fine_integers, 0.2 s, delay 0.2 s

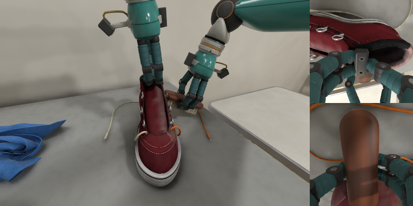R 533 -174 858, 4 36 -93, -100 7 -1, 27, tips 0 -22 145, 12 22 146, -12 22 146. L 508 -78 951, 12 -15 -98, 99 -6 13, 12, tips 0 14 145, 12 -15 146, -12 -14 146. Base. Head -12 30. Camera 197 -19 1060, 85 -18 -50, -21 -98 0
53252,-17400,85845,-19373,20804,3527,2678,0,-2232,14476,1152,2152,14569,-1151,2160,14581,50846,-7819,95134,21630,20130,-212,1159,0,1430,14471,1151,-1454,14555,-1151,-1422,14581,0,0,0,-2091,5262

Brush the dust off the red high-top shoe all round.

48526,-17139,85744,-19346,20815,3571,1225,0,782,13106,1151,-582,13314,-1151,-511,13443,50816,-7938,95142,21618,20060,-189,0,0,-1666,12563,1151,869,13533,-1152,1124,13319,-7,-1,0,-2090,5264
